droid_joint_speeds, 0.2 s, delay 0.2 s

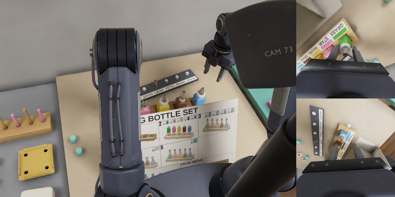R joints -31 30 -38 98 -2 56 57, 467 -228 232, 0 0 -100, -86 -51 0, 47. L joints -30 49 -24 97 -3 40 153, 481 106 113, 0 0 -100, 67 74 0, 44. Torso joints 572. Base. Camera -133 235 951, 59 -21 -78, -28 -96 5

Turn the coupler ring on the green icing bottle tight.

[0.00, 0.00, 0.00, 0.00, 0.00, 0.00, 0.00, 0.57, 0.00, 0.00, -0.01, 0.01, 0.01, 0.00, 0.01, 1.00, 0.000, 0.000, 0.000, 0.00]
